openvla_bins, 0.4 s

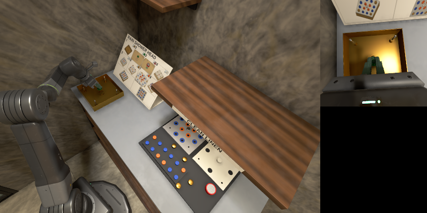R -381 -127 974, 25 32 91, 67 62 -40, 12. Base. Camera 803, 10 -60 -79

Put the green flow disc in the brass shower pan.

126 136 139 128 128 128 0 128 128 128
